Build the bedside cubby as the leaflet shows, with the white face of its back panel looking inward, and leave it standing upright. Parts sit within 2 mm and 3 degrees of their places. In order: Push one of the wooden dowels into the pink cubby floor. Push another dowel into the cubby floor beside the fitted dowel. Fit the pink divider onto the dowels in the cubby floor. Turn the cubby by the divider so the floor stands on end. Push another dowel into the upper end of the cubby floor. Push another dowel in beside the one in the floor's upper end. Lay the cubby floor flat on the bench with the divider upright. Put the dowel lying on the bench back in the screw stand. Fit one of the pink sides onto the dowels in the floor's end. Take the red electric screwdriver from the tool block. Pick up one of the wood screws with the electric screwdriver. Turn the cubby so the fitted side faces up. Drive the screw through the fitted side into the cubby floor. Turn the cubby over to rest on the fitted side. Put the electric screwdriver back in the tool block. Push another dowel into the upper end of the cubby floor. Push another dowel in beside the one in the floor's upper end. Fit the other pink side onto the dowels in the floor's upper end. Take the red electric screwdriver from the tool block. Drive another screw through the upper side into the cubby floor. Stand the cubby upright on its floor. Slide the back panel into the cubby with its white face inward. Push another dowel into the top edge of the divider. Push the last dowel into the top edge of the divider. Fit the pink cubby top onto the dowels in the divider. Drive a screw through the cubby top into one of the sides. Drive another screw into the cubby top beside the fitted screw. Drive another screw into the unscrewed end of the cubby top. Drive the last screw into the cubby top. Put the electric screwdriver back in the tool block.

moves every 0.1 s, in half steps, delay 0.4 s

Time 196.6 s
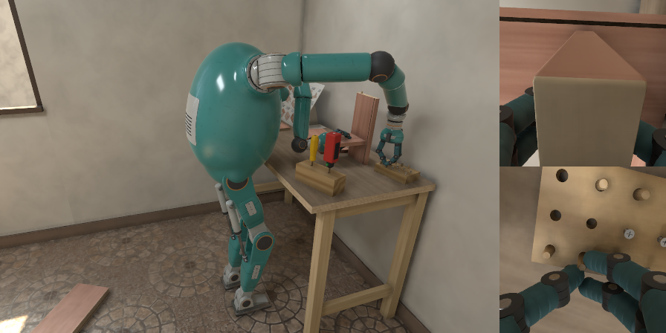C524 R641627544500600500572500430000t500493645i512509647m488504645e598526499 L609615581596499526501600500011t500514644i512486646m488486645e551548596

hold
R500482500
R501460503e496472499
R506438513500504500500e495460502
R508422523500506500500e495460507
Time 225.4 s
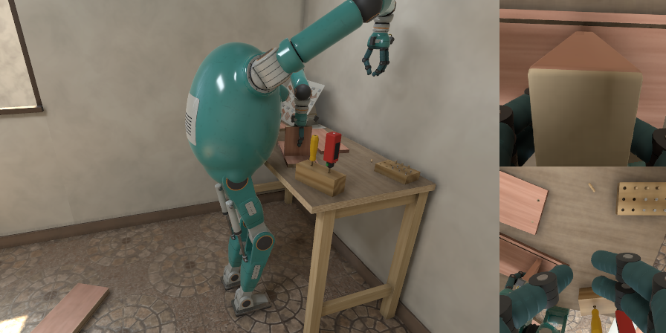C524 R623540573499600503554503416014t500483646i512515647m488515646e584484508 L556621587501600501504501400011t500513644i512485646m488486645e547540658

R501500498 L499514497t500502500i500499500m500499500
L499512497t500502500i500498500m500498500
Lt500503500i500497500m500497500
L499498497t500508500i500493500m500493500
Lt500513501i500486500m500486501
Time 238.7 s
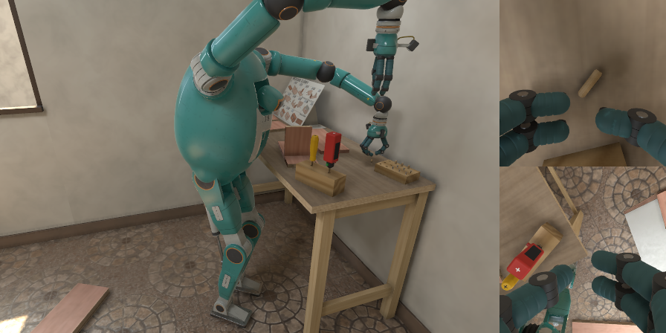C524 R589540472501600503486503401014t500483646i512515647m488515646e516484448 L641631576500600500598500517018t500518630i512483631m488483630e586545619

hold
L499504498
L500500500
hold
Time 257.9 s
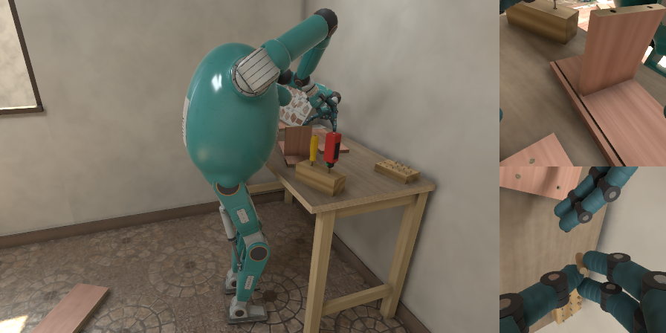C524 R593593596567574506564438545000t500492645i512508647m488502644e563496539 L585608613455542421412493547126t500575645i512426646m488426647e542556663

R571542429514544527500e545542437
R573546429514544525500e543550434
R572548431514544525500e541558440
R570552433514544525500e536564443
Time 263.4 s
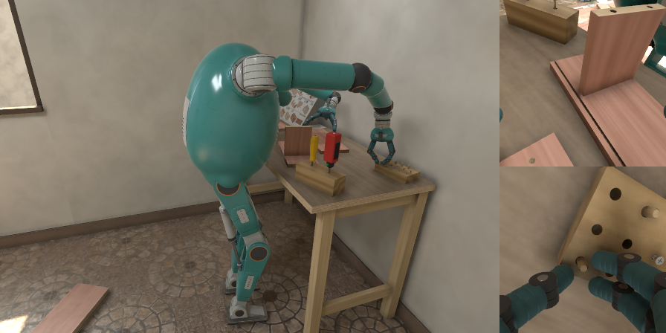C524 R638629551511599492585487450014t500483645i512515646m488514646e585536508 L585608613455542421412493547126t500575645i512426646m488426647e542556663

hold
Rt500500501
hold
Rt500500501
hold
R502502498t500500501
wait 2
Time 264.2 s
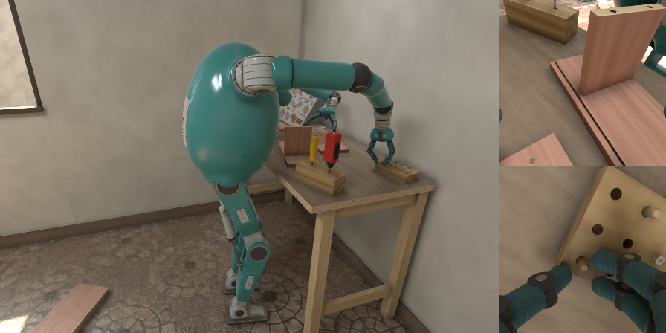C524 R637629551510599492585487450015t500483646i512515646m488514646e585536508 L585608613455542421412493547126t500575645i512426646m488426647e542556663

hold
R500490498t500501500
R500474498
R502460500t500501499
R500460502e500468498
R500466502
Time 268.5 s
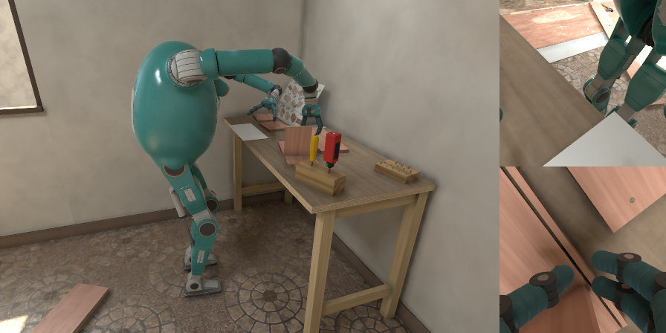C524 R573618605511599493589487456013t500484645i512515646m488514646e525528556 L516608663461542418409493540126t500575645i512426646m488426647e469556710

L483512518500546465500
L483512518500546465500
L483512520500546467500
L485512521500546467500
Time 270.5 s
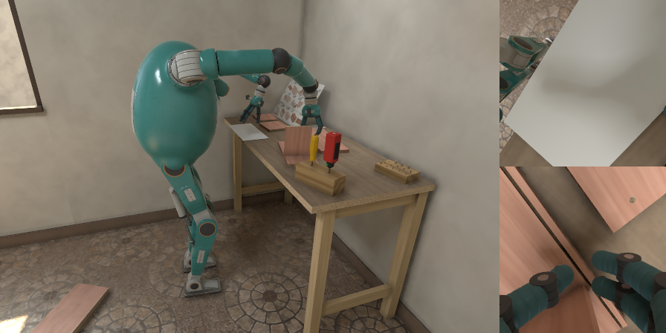C524 R573618605511599493589487456013t500484645i512515646m488514646e525528556 L500622686473596495568523570126t500575645i512426646m488426647e453542724

L491508512498528483500
L494506509499520487500
L497504505500510494500
hold
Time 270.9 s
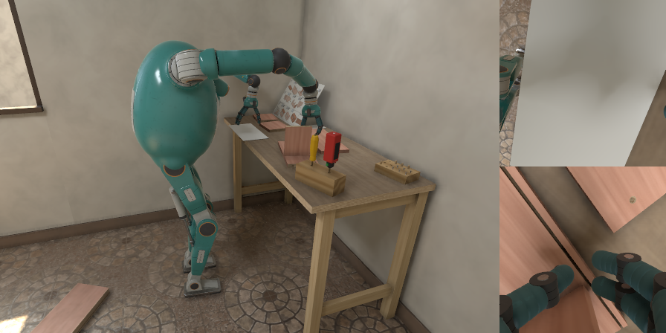C524 R573618605511599493589487456013t500484645i512515646m488514646e525528556 L497625691494600500592506540126t500575645i512426646m488426647e442539729

hold
hold
hold
Lt500502499i500498499m500498499
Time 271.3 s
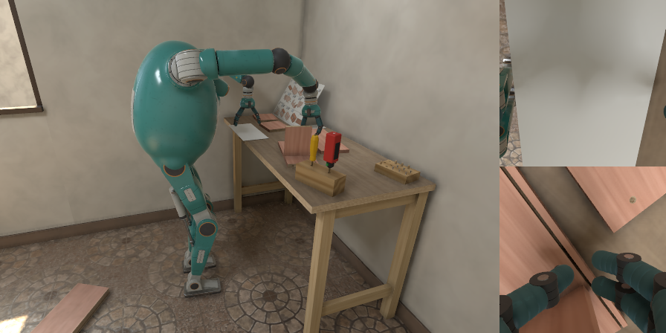C524 R573618605511599493589487456013t500484645i512515646m488514646e525528556 L497626692500600500595500531126t500575645i512426646m488426647e439538730

Lt500509495i500491495m500491495
Lt500518488i500481489m500481489
Lt500523483i500476485m500476484
Lt500519485i500480486m500480486
Li500488491
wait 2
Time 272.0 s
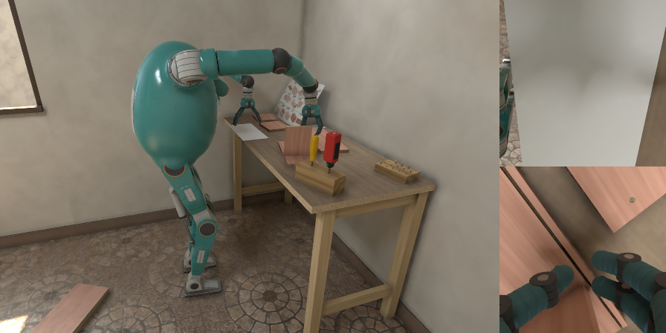C524 R573618605511599493589487456013t500484645i512515646m488514646e525528556 L497626692500600500595500531126t500591635i512410637m488410638e439538730

hold
L500508500t500491507i500506503m500506503
L500518502t500489509i500506504
L500522502t500495504i500506503m500506503
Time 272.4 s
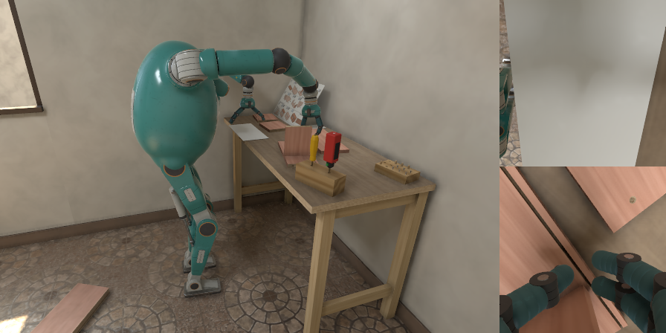C524 R573618605511599493589487456013t500484645i512515646m488514646e525528556 L497626692500600500595500531126t500602626i512398629m488399629e439538730

L498520500t500496504i500506503m500505503
L498518500t500499500i500502501m500502501
L500516500t500495503i500503502m500504503
L500514500t500498501m500501501
L500512500t500497503i500504503m500503502
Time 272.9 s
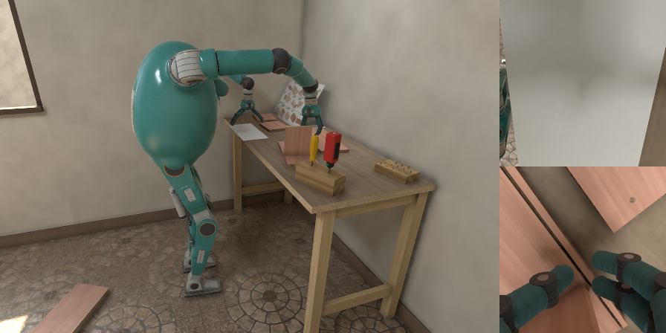C524 R573618605511599493589487456013t500484645i512515646m488514646e525528556 L497630693500600500595500531126t500594632i512406633m488407634e440541730

Lt500497502i500504502
Lt500501499i500501500m500501500
L500500500t500502499i500499499m500499499
Lm500498499
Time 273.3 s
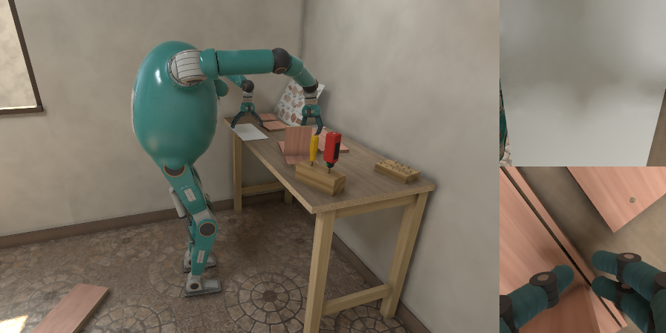C524 R573618605511599493589487457013t500484645i512515646m488514646e525528556 L496633693500600500595500531126t500591635i512409635m488410636e440542730

hold
Li500499500
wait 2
L500498498
L503498497
L503500497
L500504498
L500508500
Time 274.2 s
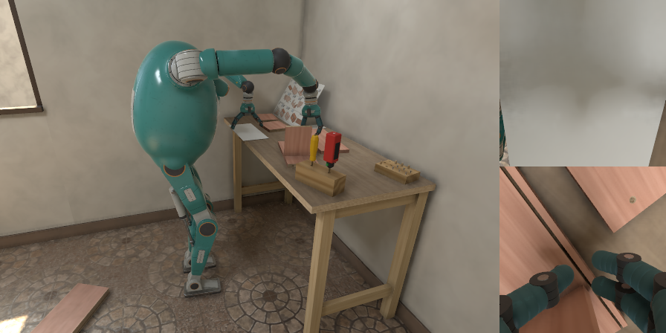C524 R573618605511599493589487456013t500484645i512515646m488514646e525528556 L496634692500600500595500531126t500591635i512409636m488409636e440543730

L500510500
L500510500
L500510500
L500510500
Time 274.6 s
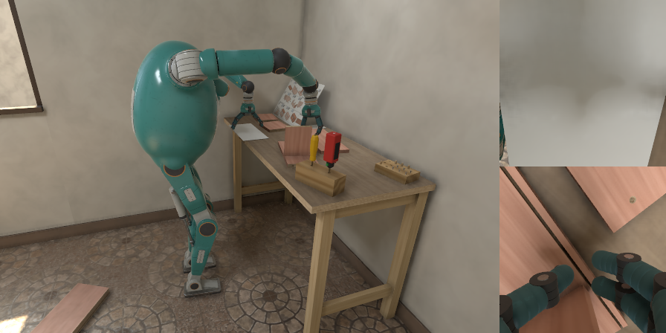C524 R573618605511599493589487456013t500484645i512515646m488514646e525528556 L497634692500600500595500531126t500591635i512409636m488409636e441543729

L500510500
L500510500
L500510500e504500499
L500510500e504500499
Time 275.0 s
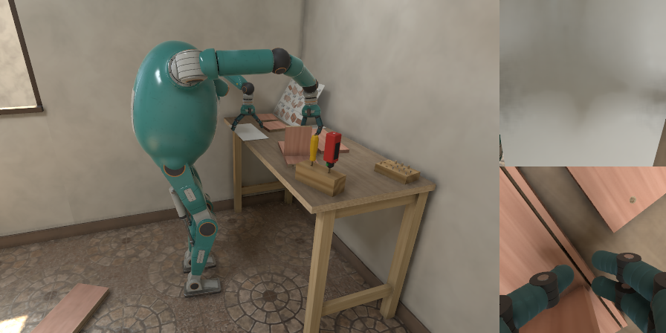C524 R573618605511599493589487456013t500484645i512515646m488514646e525528556 L497636692500600500595500531126t500591635i512409636m488409636e441545729

L500510500e502502499
L500508500
hold
hold
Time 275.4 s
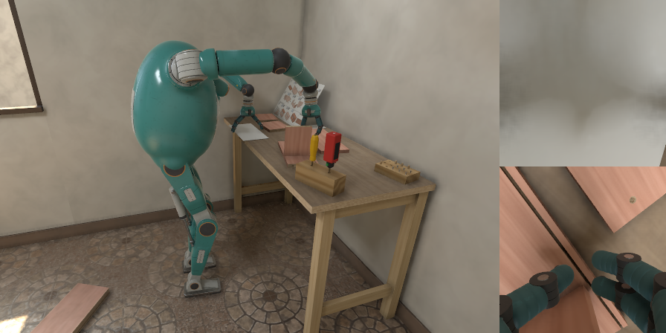C524 R573618605511599493589487457013t500484645i512515646m488514646e525528556 L497639692500600500595500531126t500591635i512409636m488409636e442545729

hold
hold
Lt500491506i500509506m500509506
Lt500487508i500512508m500512508
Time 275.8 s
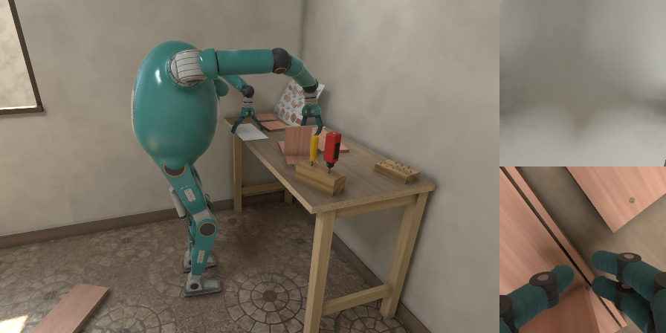C524 R573618605511599493589487456013t500484645i512515646m488514646e524528556 L497640692500600500595500531126t500592635i512410636m488409636e442546728

Lt500487508i500512508m500512508
Lt500488508i500501501m500504503
Lt500488506i500496497m500496497
L496506499500500502500t500498500i500502501m500502500
Lt500496501i500506503m500505502
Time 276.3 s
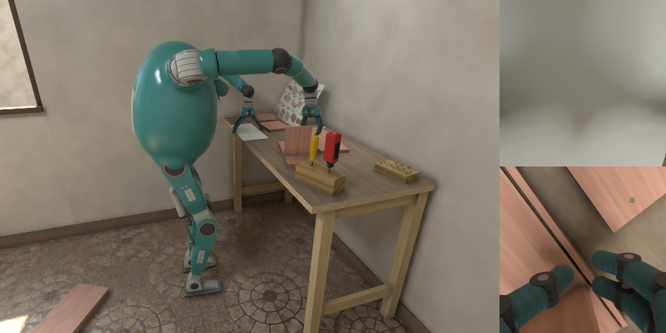C524 R573618605511599493589487456013t500484645i512515646m488514646e524528556 L497639692501600500595499531126t500586639i512418642m488418642e442545729

Li500507504
hold
Li500503501
Li500502501m500502501
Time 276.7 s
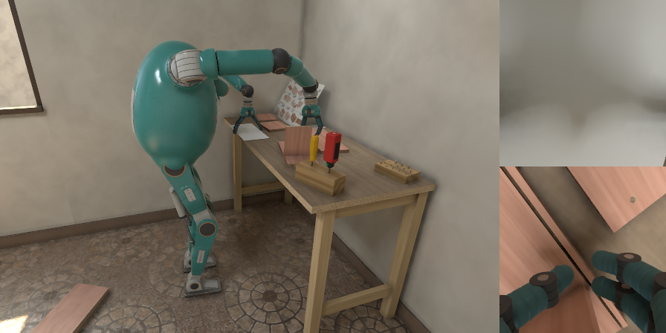C524 R573618605511599493589487457013t500484645i512515646m488514646e524528556 L497639692502600501595498531126t500585639i512419643m488419642e441545729

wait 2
L504506499
L516506496
L524506494
L526506494
L519506497
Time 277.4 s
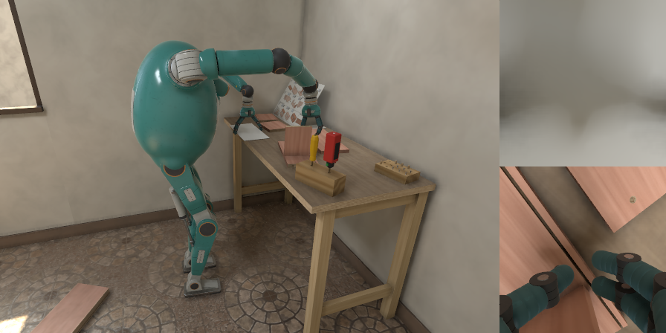C524 R573618605511599493589487457013t500484645i512515646m488514646e524528556 L497639692501600500595499531126t500585639i512420643m488420643e442545729

hold
L504506499
hold
hold
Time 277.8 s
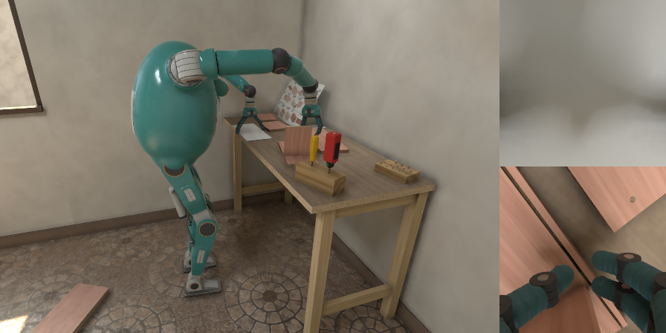C524 R573618605511599493589487456013t500484645i512515646m488514646e524528556 L502639691502600500595498531126t500585639i512420643m488420643e445547727

Lt500498501i500502501m500502501
L502504499t500501500i500501500m500501500
L502502499t500502499i500499499m500499499
Lt500503498i500497498m500497498
Lt500503497i500496497m500496497
hold
Lt500502498
hold
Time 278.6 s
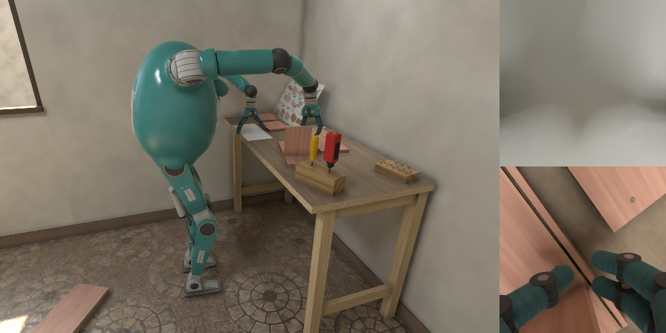C524 R573618605511599493589487456013t500484645i512515646m488514646e524528556 L502639691501600500595499531126t500586639i512418642m488418642e445547727

Lt500501499
Lt500501500
hold
hold
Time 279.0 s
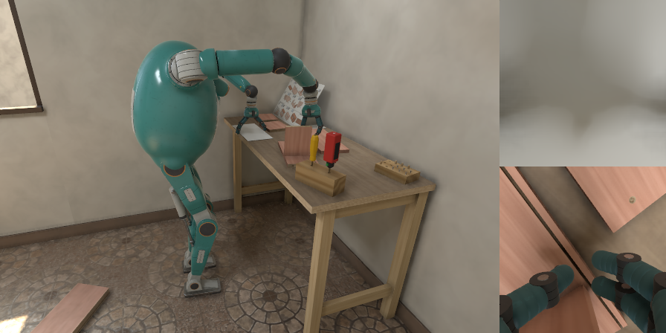C524 R573618605511599493589487456013t500484645i512515646m488514646e524528556 L502639691500600500595500531126t500590635i512415640m488415639e446547727

hold
L494502499
L483502496
L473504493
L469504492t500499500
L469504490
L469504490500500502500
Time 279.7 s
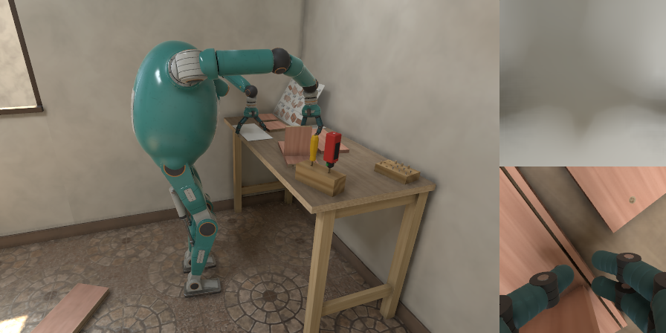C524 R573618605511599493589487456013t500484645i512515646m488514646e524528556 L501640690500600500595500531126t500590636i512415640m488415639e445547727

L469504490t500497502
L471504493
L479502495t500496503
L488502497t500495503
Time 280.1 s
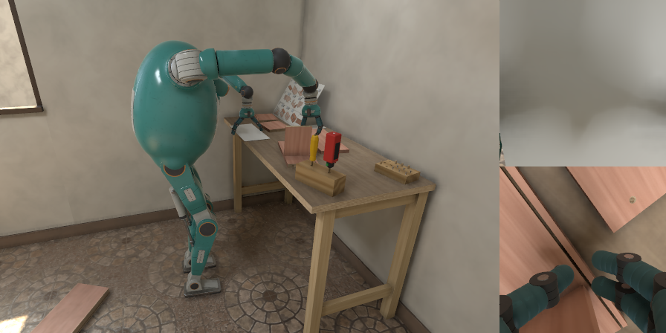C524 R573618605511599493589487456013t500484645i512515646m488514646e524528556 L494640688501600500595499531126t500592634i512415640m488415639e441546729

Lt500495503
Lt500495503
Lt500495503
L500492500
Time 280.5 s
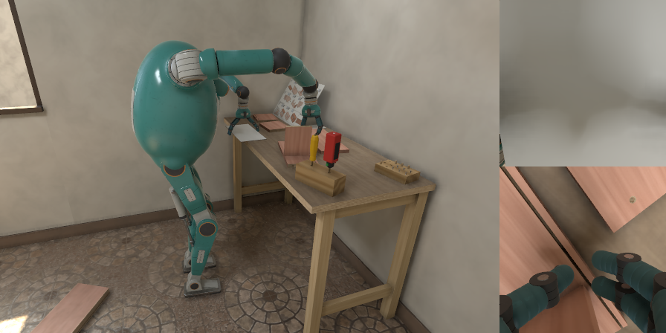C524 R573618605511599493589487456013t500484645i512515646m488514646e524528556 L490640687501600500595499531126t500591635i512415640m488415639e439546729

L500472500t500494504
L500460500
L502462500t500500501i500497498m500498499
L500476500t500502499
L502488500i500498499
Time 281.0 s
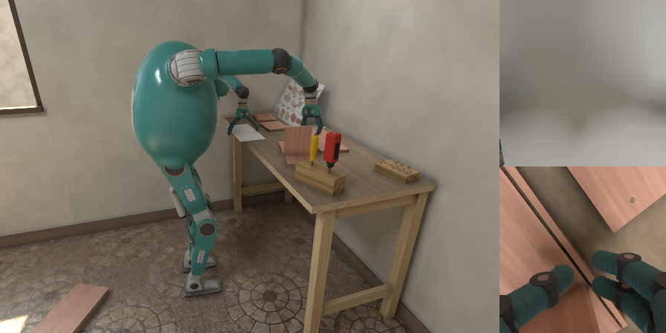C524 R573618605511599493589487457013t500484645i512515646m488514646e524528556 L490639687500600500595500531126t500588636i512415640m488415639e439544730

Lt500502499
Lm500499500
hold
B504499501
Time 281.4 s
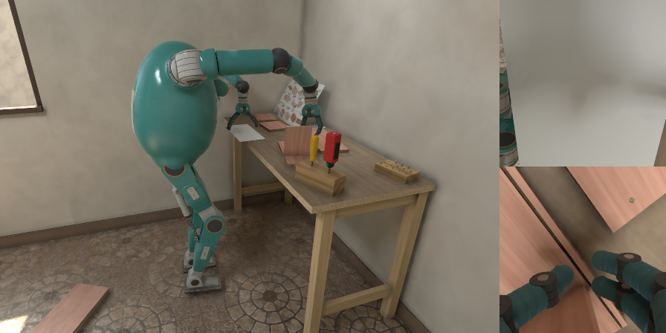C524 R573618605511599493589487456013t500484645i512515646m488514646e524528556 L490632687500600500595500531126t500587638i512412638m488413638e438541730

B516497505
B531495509
B544494513
B551492515
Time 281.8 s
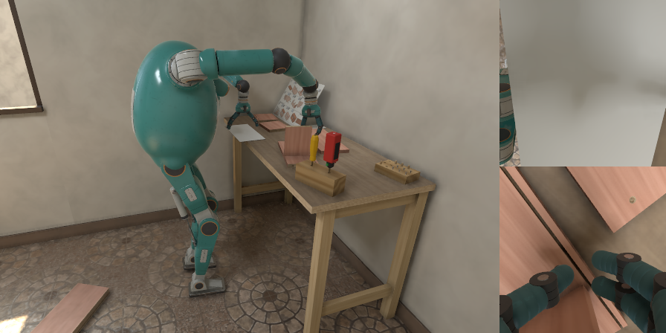C524 R574618606512599493589486457013t500484645i512515646m488514646e525528556 L491631688500600500595500532126t500589637i512412638m488412638e438541730

B553492515
B547493513
B535495511
B520497507
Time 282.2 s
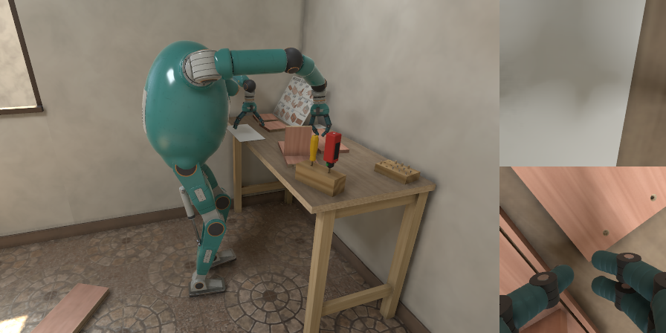C524 R591618613511599493591487460013t500484645i512515646m488514646e544528562 L505632691500600500594500535126t500589637i512412638m488412638e450541732

hold
hold
hold
hold
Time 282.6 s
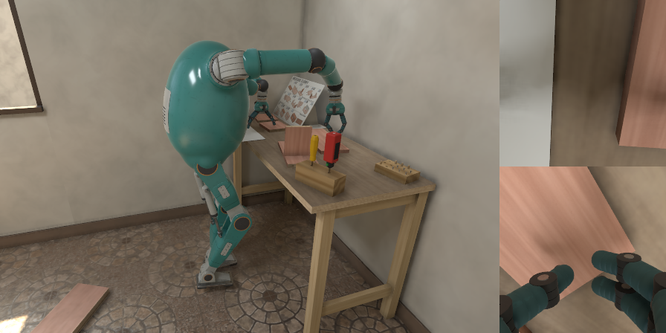C524 R607619620511599493592487463013t500484645i512515646m488514646e561528567 L518632696499600500593501538126t500589637i512412638m488412638e462541735

hold
hold
hold
hold
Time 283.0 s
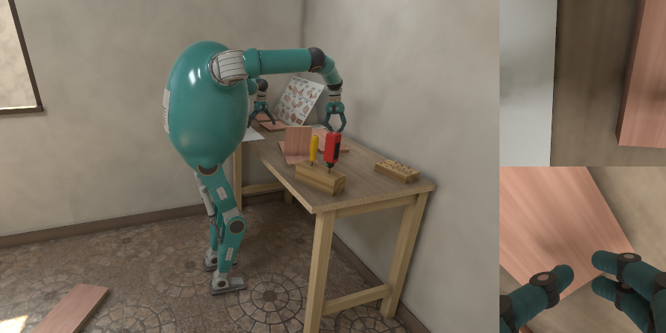C524 R606618620512599494592487463013t500484645i512515646m488514646e560528567 L517632695500600500593500538126t500589637i512412638m488412638e462541735

hold
hold
R500500500 L503488528501484498500t500506494i500493495m500493495
L508476559504468495500t500507494
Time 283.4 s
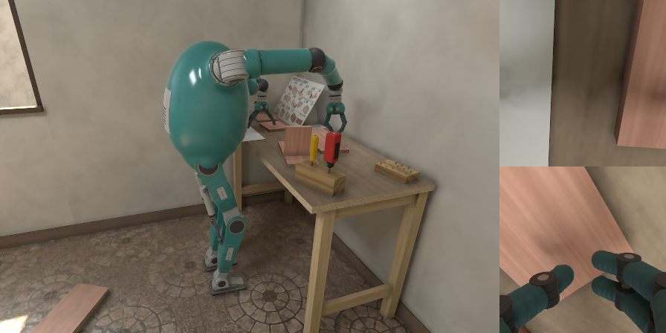C524 R606618620512599494592487463013t500484645i512515646m488514646e561528567 L517632696500600500593500538126t500589637i512412638m488412638e462541735

L510474581504456495500
L511476590501448496500
L512480594501446496500
L512488594501448498500
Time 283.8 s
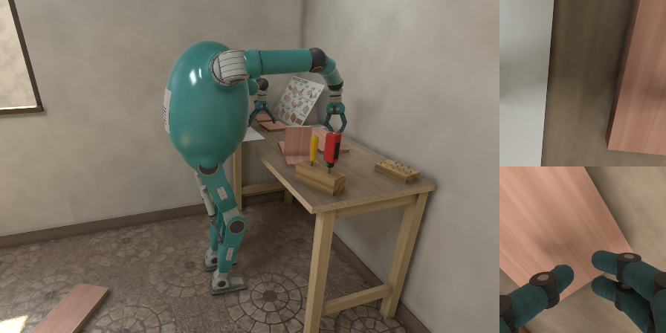C524 R606618620512599494592487463013t500484645i512515646m488514646e561528567 L518629702502600501587498548126t500593633i512408635m488408635e459538736

L512494594498448499500
L511496596498446499500
L513500595500446500500
L513506590500448500500
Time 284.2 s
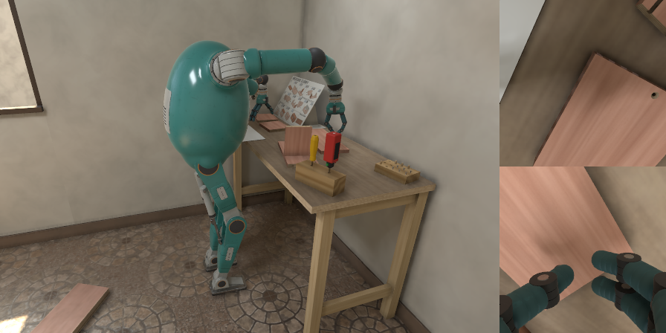C524 R606618620512599494592487463013t500484645i512515646m488514646e561528567 L521625725503600502558496582126t500596631i512406633m488406634e453534736

L514514587497448501500
L513518582497450501500e531520495
L513522571499456502500
L512522559502464501500
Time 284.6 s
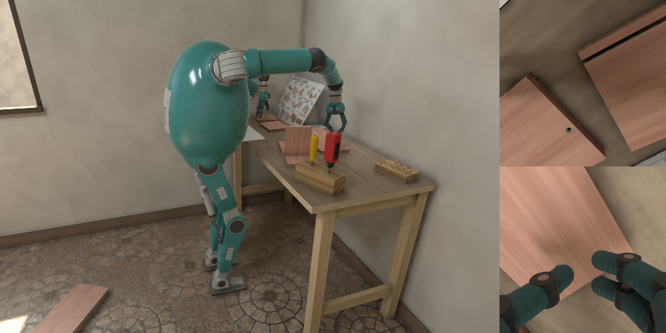C524 R606618620512599494592487463013t500484645i512515646m488514646e561528567 L523625743502600502525498597126t500596631i512406633m488406634e454535736

L511522544499472502500
L508516532499478502500
L505508516502488501500
hold
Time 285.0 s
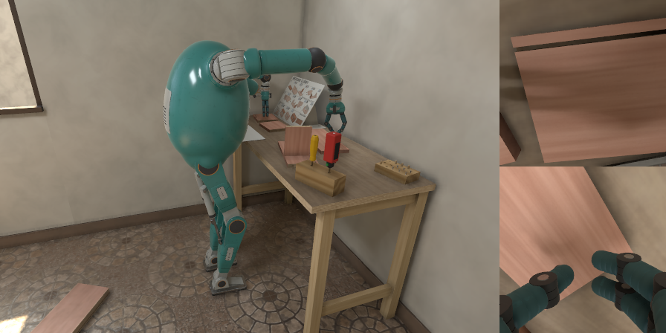C524 R606618620512599494592487463013t500484645i512515646m488514646e561528567 L526630759500600500489500599126t500596631i512406633m488406634e461541735

L500500500
hold
hold
hold
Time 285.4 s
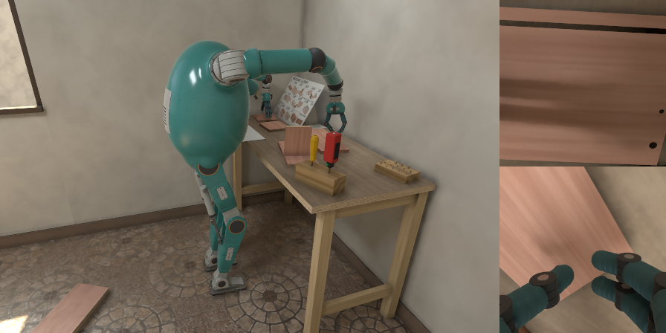C524 R606618620512599494592487463013t500484645i512515646m488514646e561528567 L527632763500600500481500598126t500596631i512406633m488406634e465544734

L500498500
L500500500498500499500
L500504500
L500510500
L500512500
L500510500
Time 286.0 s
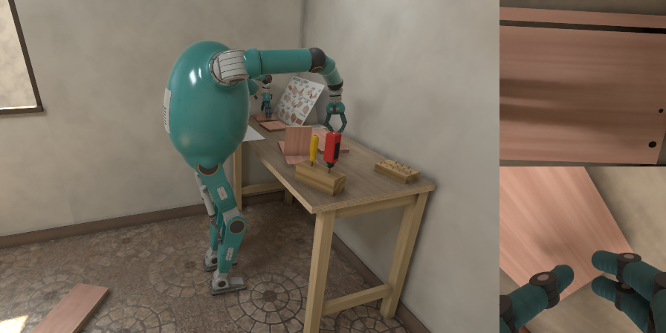C524 R606618620512599494592487463013t500484645i512515646m488514646e561528567 L527632763500600500481500598126t500596631i512406633m488406634e465544734

L500510500
L500510500
L501512498
L502510501
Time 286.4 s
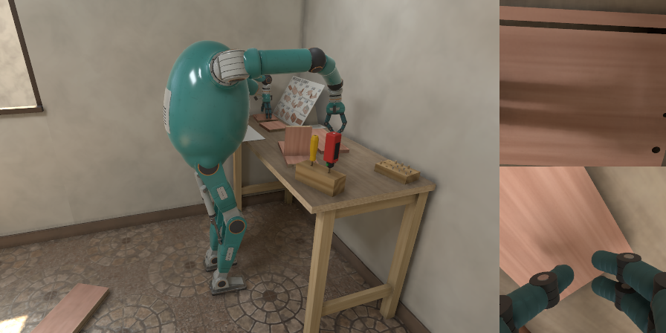C524 R606618620512599494592487463013t500484645i512515646m488514646e561528567 L527634763500600499481501598126t500596631i512406633m488406634e465545734

L500510500
L500510500
L500510500
L500508500
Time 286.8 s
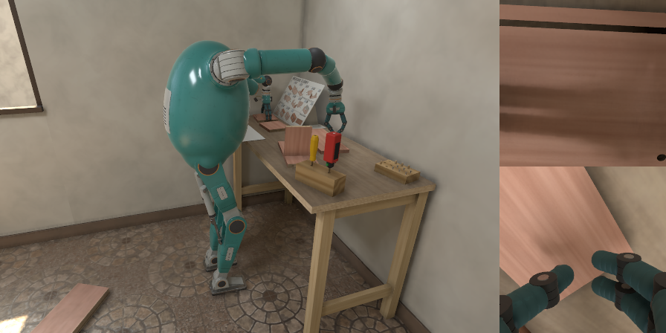C524 R606618620512599494592487463013t500484645i512515646m488514646e561528567 L527636763500600499482501598126t500596631i512406633m488406634e466547733

hold
hold
hold
Lt500492506i500509506m500508506
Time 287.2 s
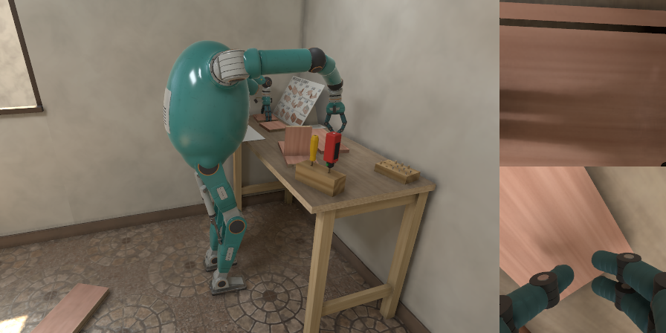C524 R606618620512599494592487463013t500484645i512515646m488514646e561528567 L527638762500600499482501598126t500596631i512406633m488406634e466548733

Lt500489509i500512508m500512508
Lt500489508
Lt500493505m500505503
Lt500497501i500503501m500504502
L500504500t500493503i500507503m500508504
Lt500489506i500511505m500512506
